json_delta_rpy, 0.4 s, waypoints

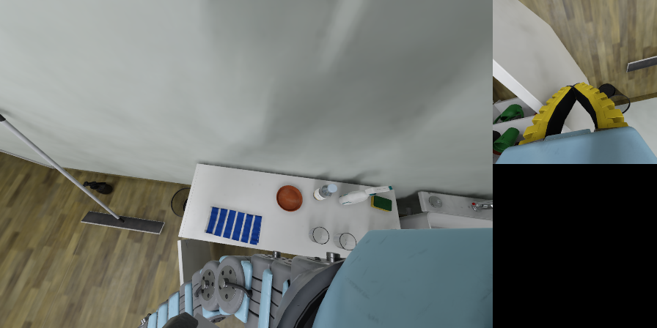R 395 414 790, 0 0 -100, 94 34 1, 0. Base. Head -62 69. Camera 246 -49 1844, 17 -32 -93, -88 -47 0

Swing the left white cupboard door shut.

{"arm": {"position": {"x": -15.3, "y": -13.8, "z": 0.0}, "rotation": {"roll": 0.0, "pitch": 0.1, "yaw": 0.3}}, "base": {"forward": 0.5, "left": 0.1, "turn_left": 0.0}}
